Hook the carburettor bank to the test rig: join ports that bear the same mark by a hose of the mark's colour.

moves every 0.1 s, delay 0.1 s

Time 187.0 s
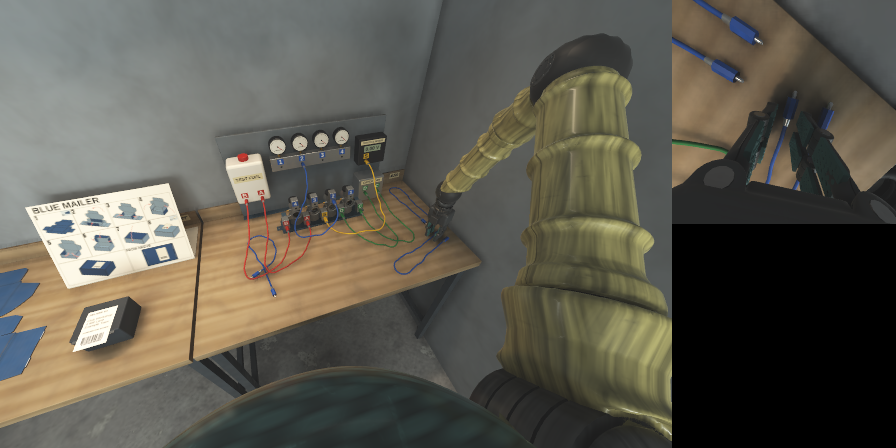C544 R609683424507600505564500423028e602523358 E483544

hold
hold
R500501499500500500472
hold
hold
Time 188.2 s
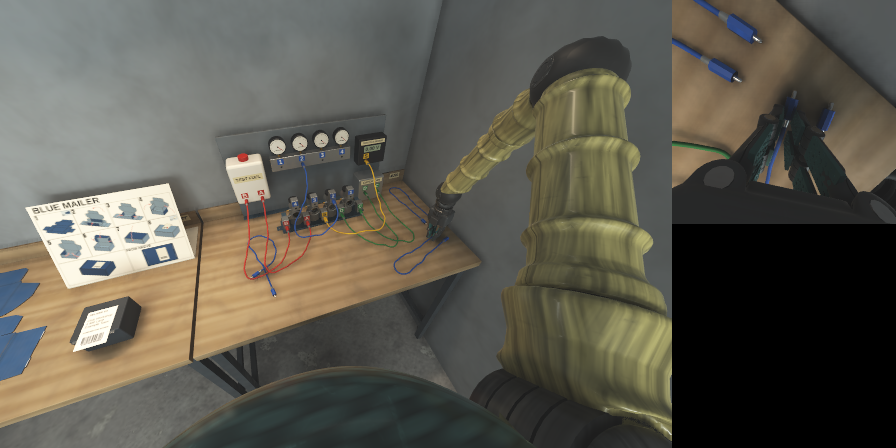C543 R610684424507600506564500423013e603524358 E483544

R492449497500499499500e499463480
R486439496500497499500e498457475
R480434495499493500500
R476434495499490500500
R474436495500487500500
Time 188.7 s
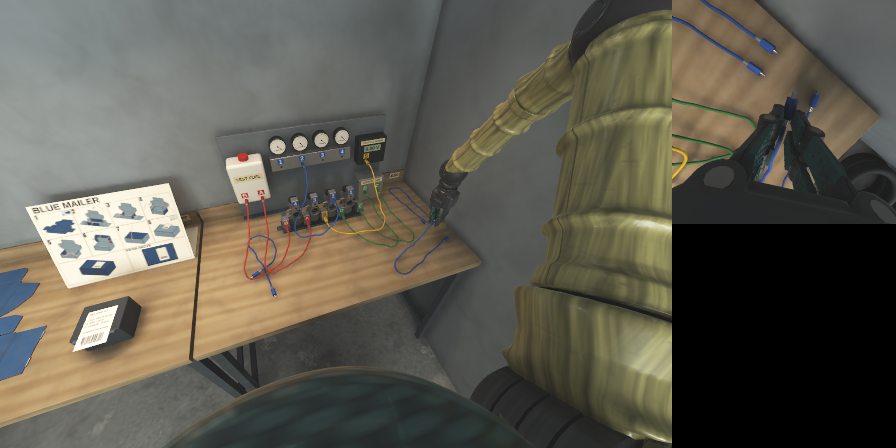C543 R604657423507600507568500427013e602504347 E483544

R473436494500485500500e500462466
R473436493500484500500e504466465
R473436494500483499500e505470465
R472436495500482499500
R472436494499480500500
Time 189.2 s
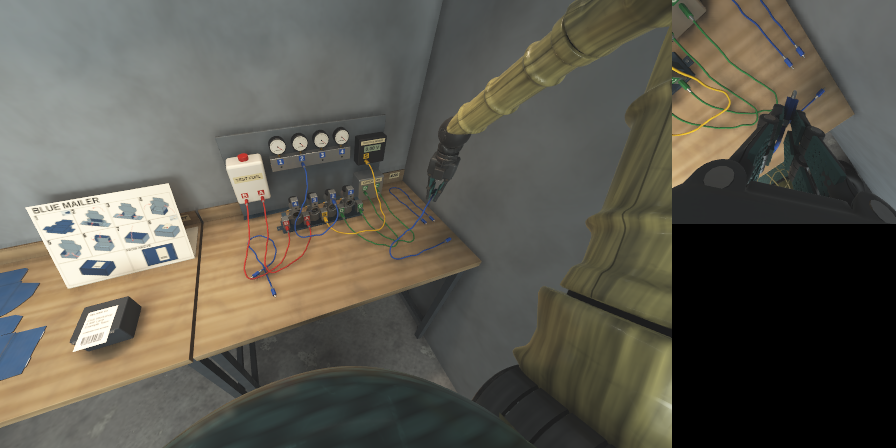C543 R591623420506599509585500448013e602483328 E483544

R472436494499480500500e512481466
R471436494500480500500e512484468
R470437493500480500500e510486471
R467437493500480500500e508488474
R466438493500481500500e506490478
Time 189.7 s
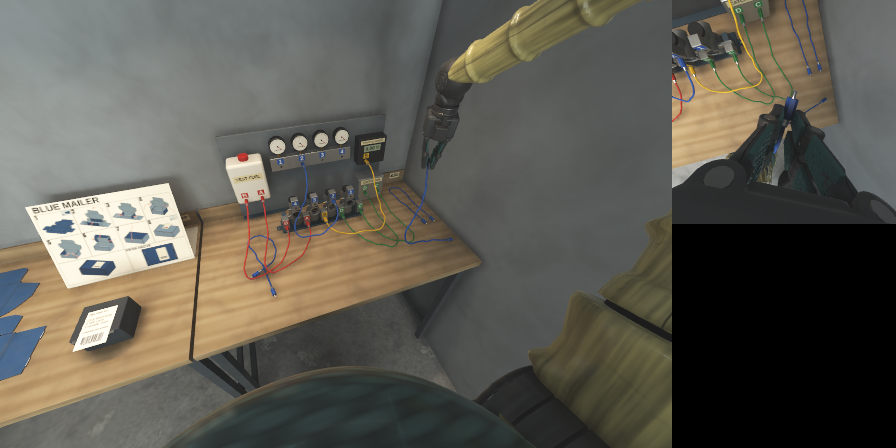C543 R575588416503599511598499482013e606472310 E483544

R465438493500481500500e503491482
R463440493500482501500e500492485
R461441492500484501500e496493487
R459443491500485500500e492492490
R458446491500487500500e488491493
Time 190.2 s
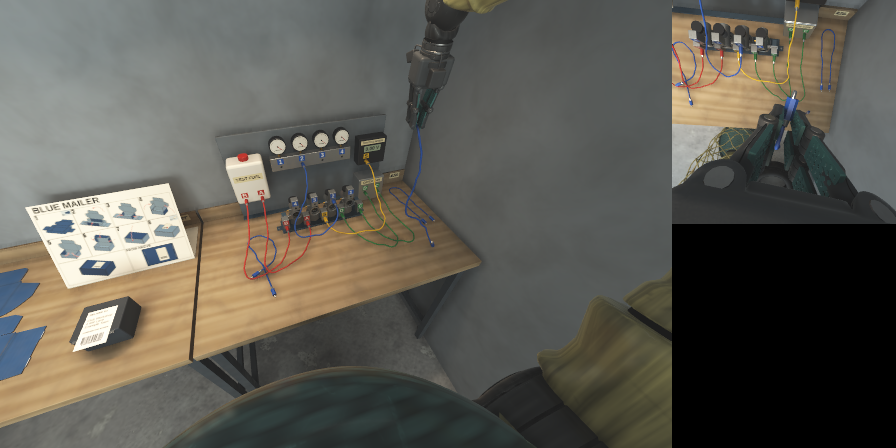C543 R556555412498599512599500516013e607467300 E483544

R456454490500490501500e484491496
R456466490500492501500e482492498
R457481490e480492501
R458496490500499500500e478493502
R458513490
